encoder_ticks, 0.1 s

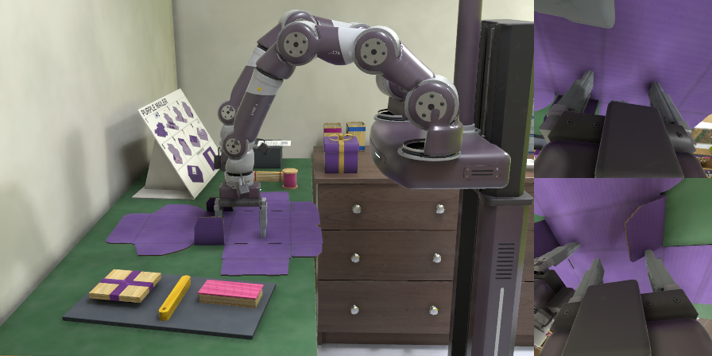R joints -11 50 14 83 28 31 -13, 509 -42 58, 2 26 -97, 1 -97 -26, 70. L joints -14 48 25 81 0 26 -77, 475 84 15, 0 0 -100, -100 2 0, 93. Torso joints 721. Base. Camera 356 1437 561, 4 -96 -29, -100 -3 -2
1918,2619,2208,2997,2371,2405,1895,70,1887,2589,2334,2972,2047,2347,1175,93,721,0,0,2048

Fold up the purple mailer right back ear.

1867,2548,2216,3089,2197,2392,1968,70,1888,2609,2334,2958,2048,2343,1175,94,720,0,0,2048
